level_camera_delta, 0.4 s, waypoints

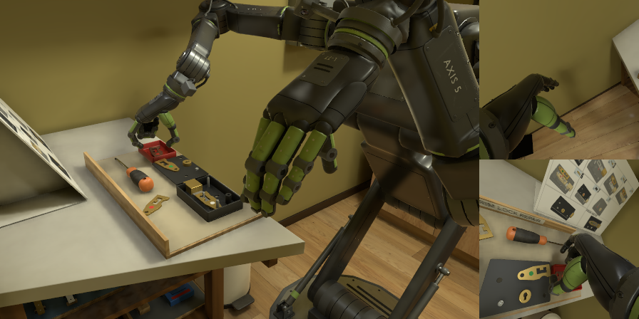R -204 407 885, 1 100 0, -98 1 -19, 35, tips 16 12 114, 16 81 115, 7 43 74, -10 40 66, -22 39 59. L 64 205 371, 0 100 0, 80 0 60, 96, tips 15 12 123, 21 -106 124, 4 -106 125, -13 -107 122, -28 -104 102. Base. Camera 470, 1 44 90, 100 -2 0

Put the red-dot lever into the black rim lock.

R512506435501523501490t500508493i501494493m500500499r500500500l500500500 L500500500 B500500500
